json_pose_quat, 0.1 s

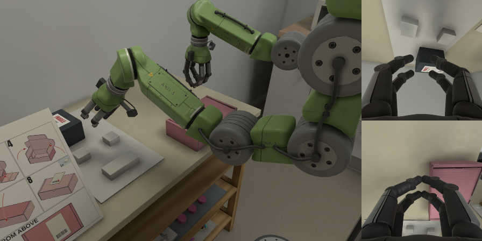R 584 -85 126, 2 0 -100, -100 -1 -2, 0, tips 18 -6 146, 18 7 146, -18 5 146, -18 -8 146. L 660 306 131, 59 16 -79, -26 97 0, 32, tips 18 24 147, 18 -24 147, -18 -24 147, -18 24 147. Base. Camera -2 667 603, 54 -62 -57, -75 -67 1
{"right": {"position": [0.584, -0.085, 0.126], "rotation": [0.007, -0.712, 0.702, -0.009], "gripper": 0.000, "thumb": [0.018, -0.006, 0.146], "index": [0.018, 0.007, 0.146], "middle": [-0.018, 0.005, 0.146], "ring": [-0.018, -0.008, 0.146]}, "left": {"position": [0.660, 0.306, 0.131], "rotation": [0.320, -0.122, 0.939, 0.042], "gripper": 0.032, "thumb": [0.018, 0.024, 0.147], "index": [0.018, -0.024, 0.147], "middle": [-0.018, -0.024, 0.147], "ring": [-0.018, 0.024, 0.147]}, "base": [0.000, 0.000, 0.000]}

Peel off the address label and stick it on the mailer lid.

{"right": {"rotation": [0.007, -0.712, 0.702, -0.008], "thumb": [0.018, -0.003, 0.145], "index": [0.018, 0.002, 0.145], "middle": [-0.018, 0.001, 0.145], "ring": [-0.018, -0.004, 0.144]}, "left": {"position": [0.682, 0.345, 0.128], "rotation": [0.353, -0.252, 0.901, 0.019], "index": [0.018, -0.024, 0.146]}}
